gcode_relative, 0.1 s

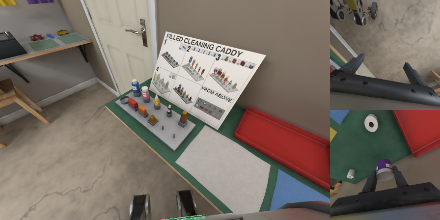R 124 -633 102, 15 -41 -90, 94 33 0, 43. L 273 419 206, 0 0 -100, 0 100 0, 110. Base. Head -5 48. Camera 118 -7 413, 67 -6 -74, -9 -100 0

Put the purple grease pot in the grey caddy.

T1 G91 G1 X13.5 Y11.4 Z4.1 A0.0 B0.0 C3.6 S38.1
